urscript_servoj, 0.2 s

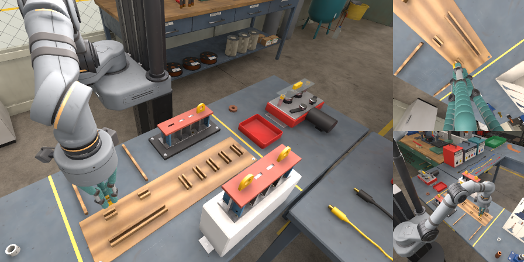R joints -40 -35 38 76 -22 78 -128, 290 521 79, 0 0 -100, -1 100 0, 11. Torso joints 720. Base. Camera 304 847 595, -46 -53 -71, -79 61 6
servoj([-0.7049, -0.6070, 0.6684, 1.3178, -0.3813, 1.3647, -2.2266])
rq_move(233)
set_torso([0.720])
set_base([0.000, 0.000, 0.0000])

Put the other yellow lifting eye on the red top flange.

servoj([-0.6984, -0.6928, 0.5704, 1.4432, -0.3717, 1.3364, -2.1380])
rq_move(254)
